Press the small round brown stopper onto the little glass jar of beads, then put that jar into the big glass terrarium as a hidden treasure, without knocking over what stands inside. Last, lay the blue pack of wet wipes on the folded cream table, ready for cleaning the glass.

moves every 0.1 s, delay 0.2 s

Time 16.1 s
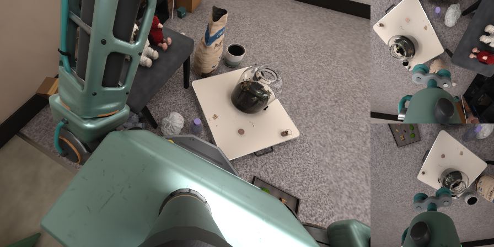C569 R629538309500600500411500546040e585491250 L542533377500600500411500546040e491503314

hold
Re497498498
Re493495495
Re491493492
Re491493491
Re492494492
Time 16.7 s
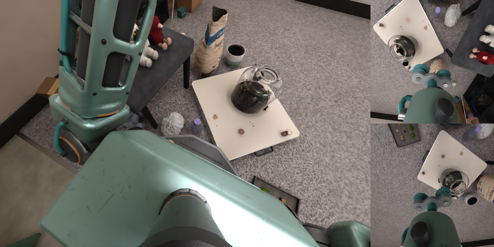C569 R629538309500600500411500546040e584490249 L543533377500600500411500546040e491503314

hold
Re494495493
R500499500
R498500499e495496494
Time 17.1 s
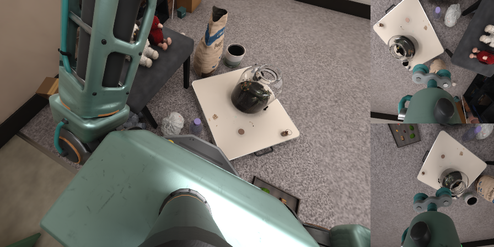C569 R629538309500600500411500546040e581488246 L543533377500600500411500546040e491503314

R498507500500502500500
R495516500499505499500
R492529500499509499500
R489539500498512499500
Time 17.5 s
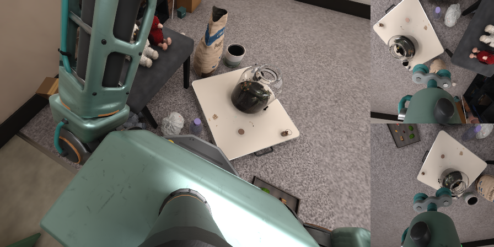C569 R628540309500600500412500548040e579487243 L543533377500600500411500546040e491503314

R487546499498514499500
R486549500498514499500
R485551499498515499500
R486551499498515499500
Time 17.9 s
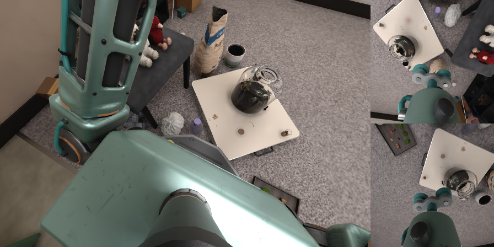C569 R623558308501600497422503563040e574487247 L543533377500600500411500546040e491503314

R486550499498515499500
R485550499497515499500
R485551499497515499500
R486551500498515499500
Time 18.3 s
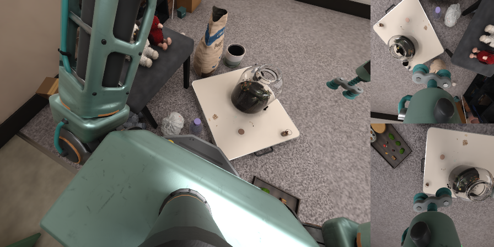C569 R617580308501600493438506579040e572490254 L543533377500600500411500546040e491503314

R486550500498515499500
R485551499498515499500
R485551499498515499500
R486550499498515499500
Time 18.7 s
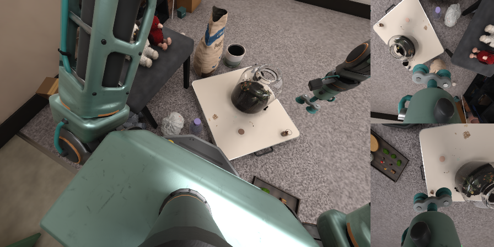C569 R611603308501599489458511590040e575497264 L543533377500600500411500546040e491503314

R486551499498515499500
R486551499498515499500
R486550499498515499500
R485551499498515499500
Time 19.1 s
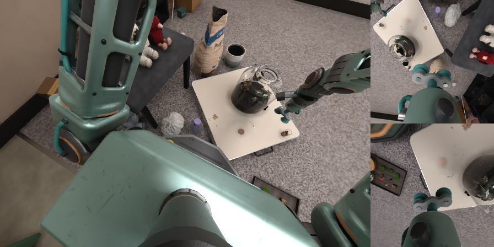C569 R605625307499599485480514597040e580507274 L543533377500600500411500546040e491503314

R485551499498515499500
R486550499499515499500
R486551499498515498500
R486549499498514499500
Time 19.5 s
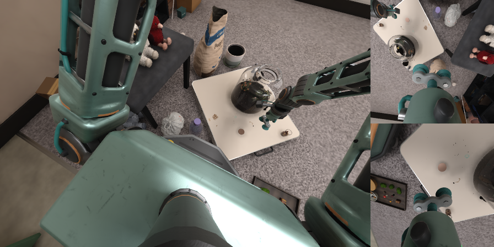C569 R598647307497598482502518598040e585522284 L543533377500600500411500546040e491503314

R487546499498513499500e504540515
R489540499499512499500e502536512
R492528499500509499500
R495516499500505500500
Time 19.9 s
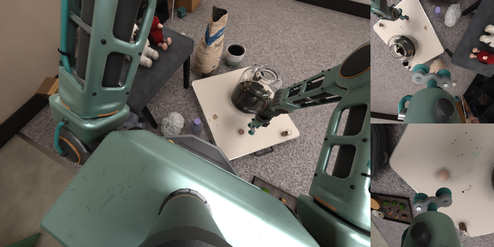C569 R593668307494598479523521595040e588540292 L543533377500600500411500546040e491503314

R498506500500502500500
hold
hold
hold
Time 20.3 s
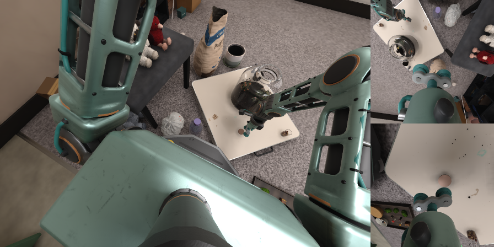C569 R591674306493598480530522593040e589548294 L543533377500600500411500546040e491503314

hold
R500506500
R500513500
R500523500
R500531499
R500531499
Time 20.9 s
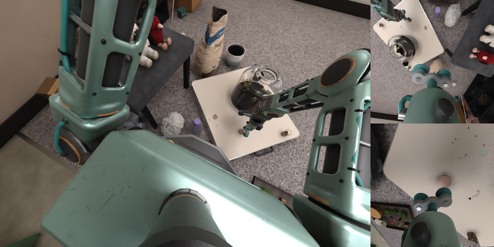C569 R591677306493598480530522593040e589550294 L543533377500600500411500546040e491503314

R500526499
R499519499
R498513497
R498509496
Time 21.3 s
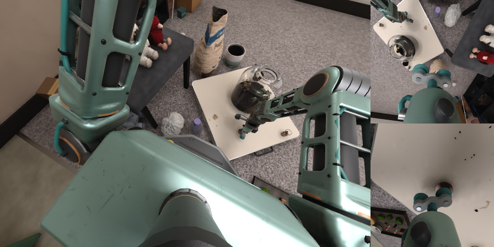C569 R591690306493598479529522593040e590563296 L543533377500600500411500546040e491503314

R499508496
hold
hold
R500500500500500500460
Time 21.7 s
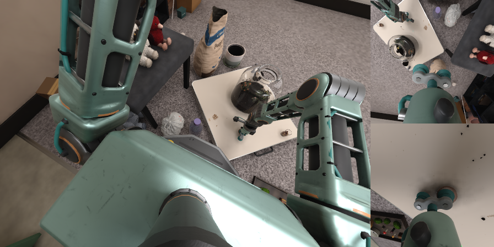C569 R590694305493598480529521593040e590567296 L543533377500600500411500546040e491503314

hold
hold
hold
hold
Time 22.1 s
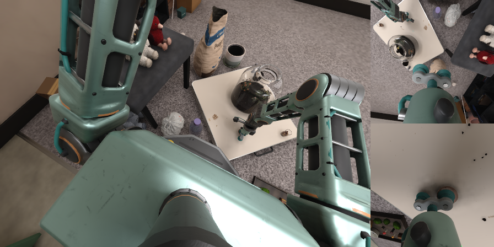C569 R590695305493598480529521593040e590567296 L543533377500600500411500546040e491503314

hold
hold
hold
R503495499
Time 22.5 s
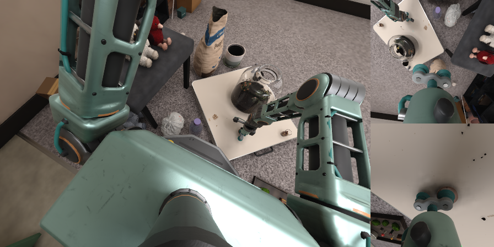C569 R590695305494598482530519594000e590567296 L543533377500600500411500546040e491503314

R508489499
R516480499
R523471498495500501500
R530465498
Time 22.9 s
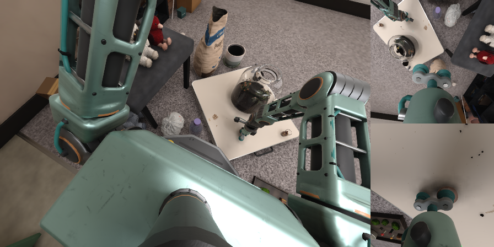C569 R592692305494598483530518594000e591564295 L543533377500600500411500546040e491503314

R535465498
R540468498
R543472497
R546479497
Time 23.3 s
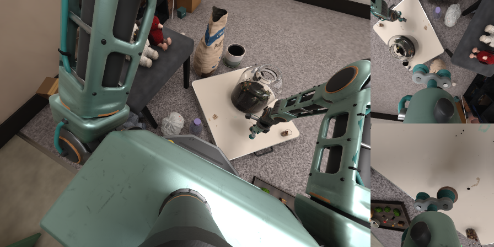C569 R604679304494598482530519594000e597552291 L543533377500600500411500546040e491503314

R548485497
R551491496496500501500
R551496497
R552500496496500501500
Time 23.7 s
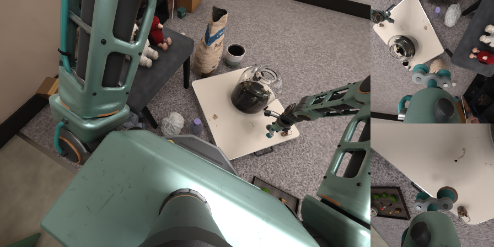C569 R624669303494598482530519594000e605547285 L543533377500600500411500546040e491503314

R550501496
R546501497496500501500
R540500497
R529500497
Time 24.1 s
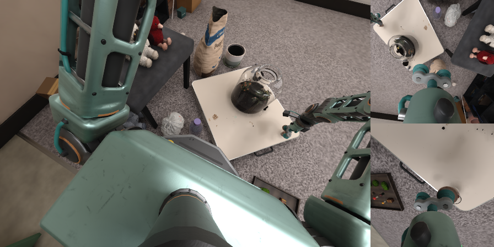C569 R646668302494598481530520593000e614553280 L543533377500600500411500546040e491503314

R518500498
R508500499
R502500499495500501500
R499500500
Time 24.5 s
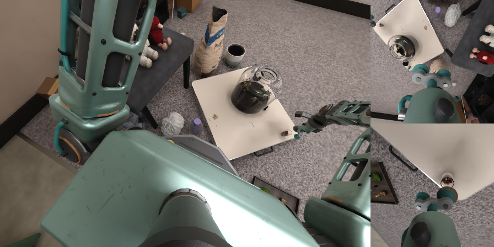C569 R660668301494598481530520593000e620559276 L543533377500600500411500546040e491503314

R499500500
R499500500496500502500
R499503500
R499507499
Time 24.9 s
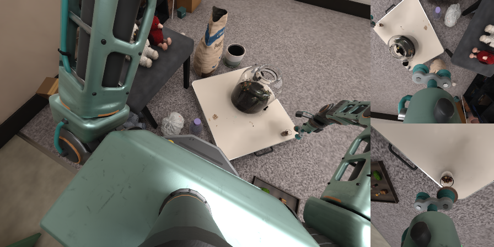C569 R660668301493598479530522593000e620560276 L543533377500600500411500546040e491503314

R499513499496499501500
R498518500
R498521500
R499519499
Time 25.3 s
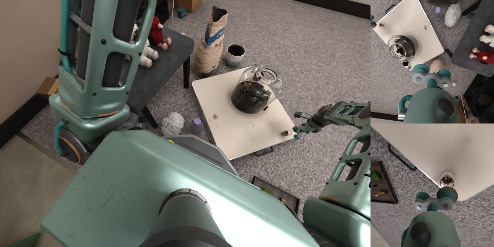C569 R660672301493597478529523593000e620564277 L543533377500600500411500546040e491503314

R499515498
R499509499
R500504500
hold
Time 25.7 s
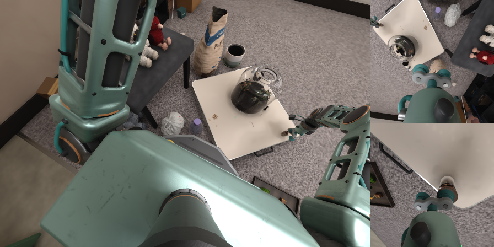C569 R660680301493597478529523593000e620571277 L543533377500600500411500546040e491503314

hold
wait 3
R499499499
hold
hold
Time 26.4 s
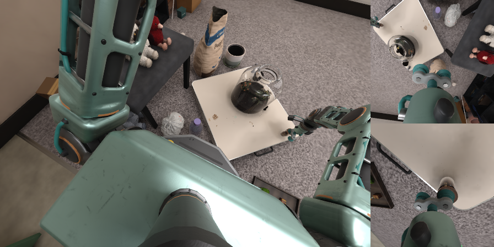C569 R660681301493597478529523593000e620572276 L543533377500600500411500546040e491503314

R499500499
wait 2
R500501499
R500503499
hold
R500501499
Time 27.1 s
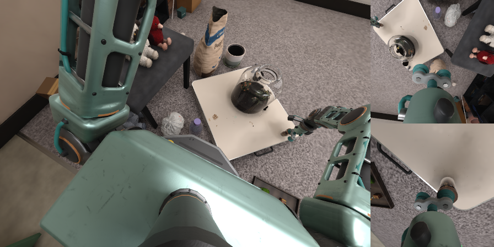C569 R660681301493597478529523593000e620572276 L543533377500600500411500546040e491503314

hold
hold
R500501499
R500503499
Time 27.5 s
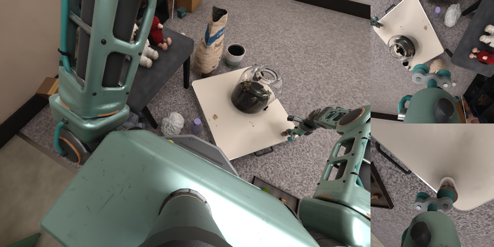C569 R660682301493597478529523593000e620573276 L543533377500600500411500546040e491503314

R499505499496500501500
R499506499
R498509498495500502500
R497511497
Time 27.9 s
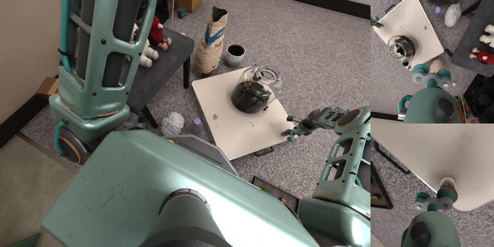C569 R660683301493597478529523593000e620574276 L543533377500600500411500546040e491503314

R496511496
R496512496494500502500
R496513496
hold
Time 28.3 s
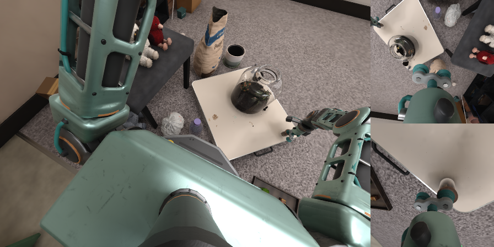C568 R660684301494598479529522593000e621576276 L543533377500600500411500546040e491503314

hold
R497507497498500501530
R498503499499500501500
R499500501499500501500
R500499502500500500500
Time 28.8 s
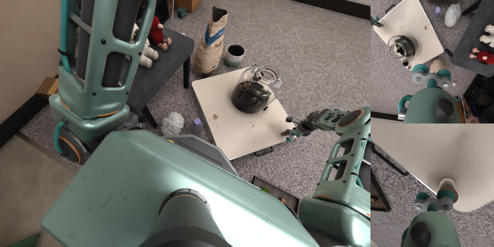C569 R660684301494598482530519594000e621574276 L543533377500600500411500546040e491503314

R500498502502500499500
R500499501504500499500
R500499501505500499500e500493500
R500498501505500498500
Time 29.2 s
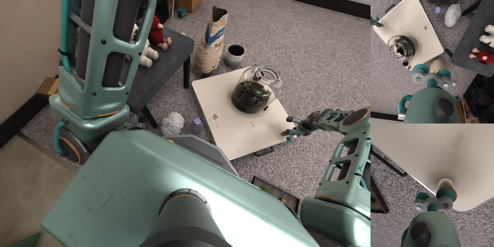C569 R659683302495599485530515594040e621572276 L543533377500600500411500546040e491503314

R501496501505500498500
R501496501505500498500
R501495501505500498500
R500496501505500499460
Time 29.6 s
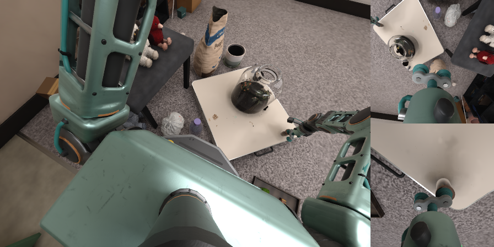C569 R660682302498600493530507595040e621569275 L543533377500600500411500546040e491503314

R500499500504500499500
R500502500
R500503500
R500503500
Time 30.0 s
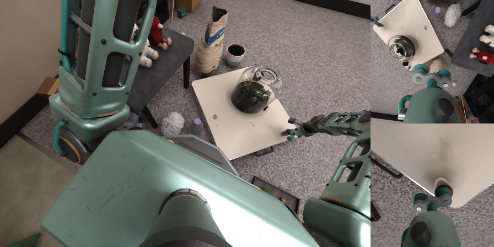C569 R660682303500600500530500595000e622565274 L543533377500600500411500546040e491503314

hold
R500500500
hold
hold
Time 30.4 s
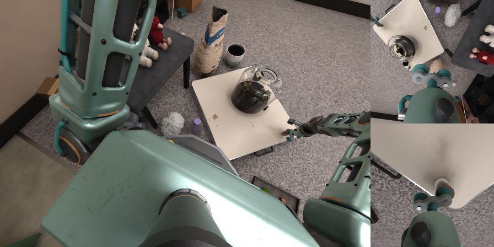C569 R660683303500600502530498595000e623566274 L543533377500600500411500546040e491503314

R500494500 L500504499502501500500
R499487500 L501509499504503500500
R498475501497501501500 L502515497506507501500
R497465503496503501500 L503522497509509502500
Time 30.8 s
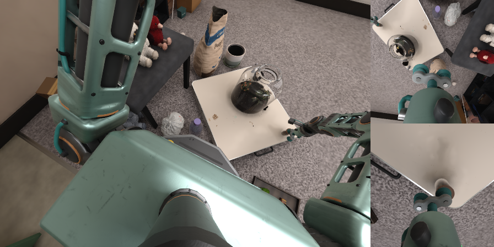C569 R660681303501600502530498595000e623565274 L543535377500600501412499547040e490502313

R494456507496506501500 L503528496512511502500
R490454511497508501500 L502530495513512501500
R488452513497510502500 L503531495513512501500
R488453514497511502500 L503531495513512501500
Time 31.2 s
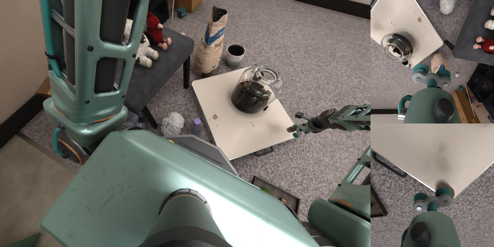C569 R658665305501600502536498593000e621552273 L544545376499599516419489558040e490498306

R488454514497511501500 L503531496513512502500
R488453514497511501500 L504531495513512502500e504497485
R488453514497511502500 L504531495513512501500e500498492
R488453514498511502500 L503531496513513501500e499499496
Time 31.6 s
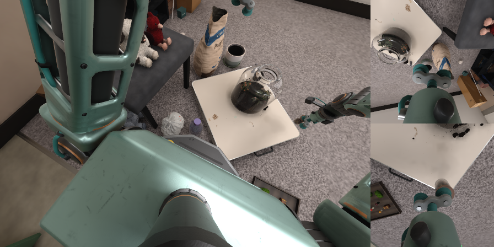C569 R653645311501600502551498586000e616535272 L545559374501594535431475568040e492494296

R488453514498510502500 L503530496513513502500e500500500
R488454513497510502500 L504530495513512502500e501501504
R489458512497510502500 L504531496513512501500e501503508
R490462512498509502500 L504532496513512501500e502506512
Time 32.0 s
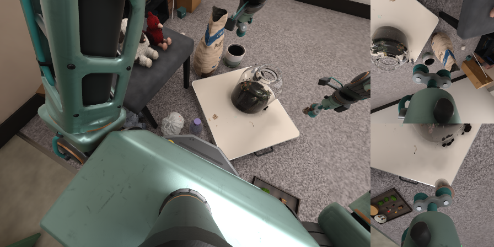C569 R648624317501600502564498577000e610522268 L547572372507585551446460574040e492494294

R493474508498506502500 L504530495513512502500e503508515
R496484505498504502500 L505531493513512502500e506511517
R498493502 L507531493513512501500e508514518
R499498500497500503500 L508530492513513501500e511517520
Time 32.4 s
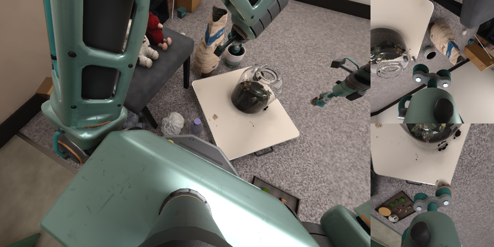C569 R644610321502600501572498569000e605514266 L548586370515574565460444573040e493496299

R500500500 L509530490513513502500e513520520
L510529489513512501500e516524520
R500501499498500503500 L511529488513512501500e518528520
L512529487513512501500e520532519
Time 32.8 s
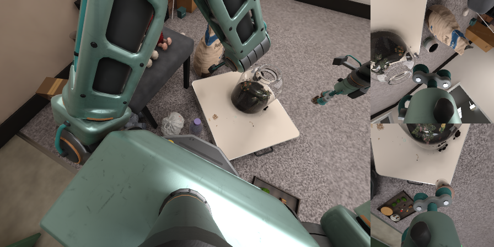C569 R644609321501600500573499569000e604513266 L552599366527562574475430567040e497503307

L514529486513512501500e521536517
L515529485513512502500e522539515
L515528484513512502500e521542514
L515527484513512501500e519544513
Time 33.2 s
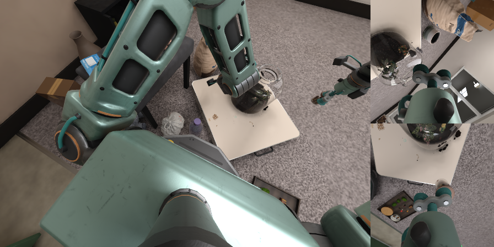C569 R644609321500600500573499569000e605513266 L557611360540548579488418556040e505516315

R500500500497500503500 L515529484513513501500e518548512
L516529483513513501500e516550511
L515527484513512501500e512551510
L515528484513512501500e509550508
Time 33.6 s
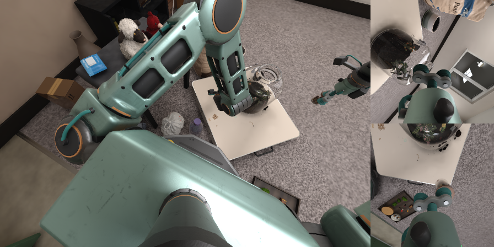C569 R644609321500600500573500569000e605514266 L564624353553534578500408540040e513535321

L517531484513513501500e509548504
L518533486513512501500e509541497
L520539491511510501500e508534491
L522544497508508501500e507529495
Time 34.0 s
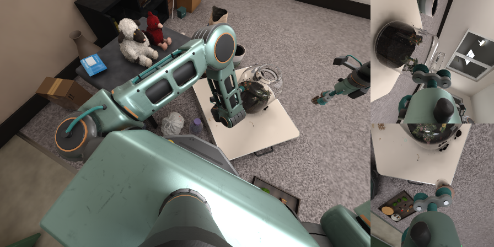C569 R644609321500600500573500569000e605514266 L571637346566521572508403521040e518556324

L522542503504504500500e501527501
L519536506501502500500e497526500
L514526506e499519499
L509517505e499512500
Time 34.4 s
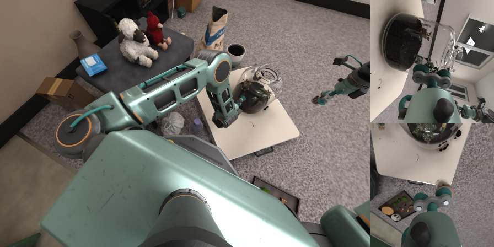C569 R644609321500600500573500569000e605514266 L580655346572513568509401509040e520571323

L504507503
L501503501
hold
hold
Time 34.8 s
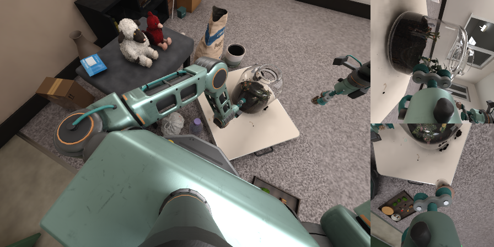C569 R644609321500600500573501569000e605514266 L584661347573514567510401509040e519578323

hold
hold
L504500503500500500460
L508501506e500502500
L511502510e498504502
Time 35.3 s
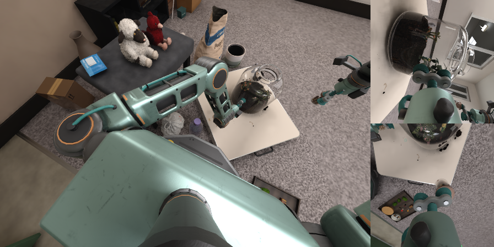C569 R644609321500600500573500569000e605514266 L584661347573514567510401510040e520577323

L512502513e499506500
L511502511e500506499
L509502507e499505500
L507501506
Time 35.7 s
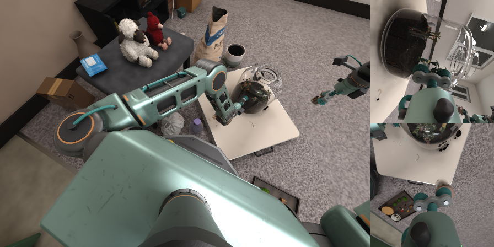C569 R644609321500600500573500569000e605514266 L589662352573514567510401509000e519579323

L505500505
L503500503
L501500501
hold
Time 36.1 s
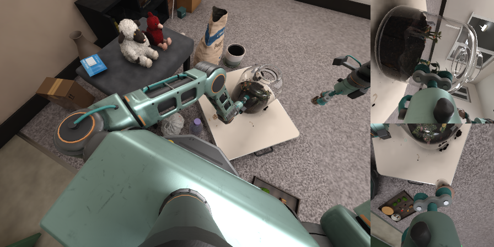C569 R644609321500600500573500569000e605514266 L591663354573514567510401509000e519582322

hold
R495500504498501502500 L499500499
R490499510498502502500 L498500497e497499504
R483499520498503502500 L495500493e495499507
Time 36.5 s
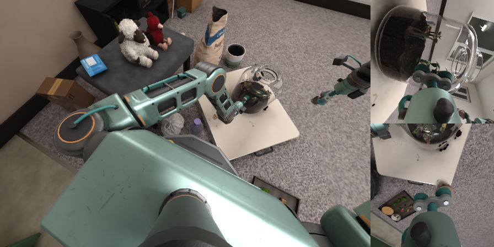C569 R644609321500600500573500569000e605514266 L591663354573514567510401509000e519582322

R476499528498505502500 L491500488e496498506
R470499534498506502500 L488500485e496497506
R467499538499506502500 L488500484e494498508
R466499539499506502500 L489500485e495497507
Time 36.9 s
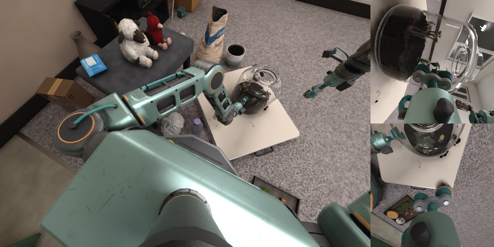C569 R635609331500600499577500564000e601515270 L589663351573514567510401509000e518581324

R466499539499507503500 L490500487
R465499539498507503500 L492500490
R466499538498506502500 L495500492
R469499536499506502500 L497500495
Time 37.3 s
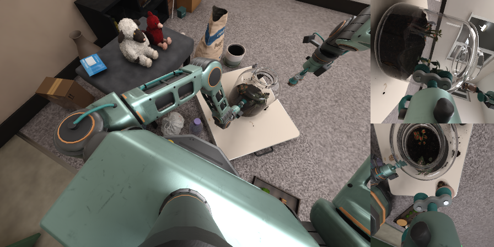C569 R619608350500600499583500555000e592523282 L585663346573513567510401509000e516580326

R472499532499505503500
R480500522499504503500
R488500513
R494500505
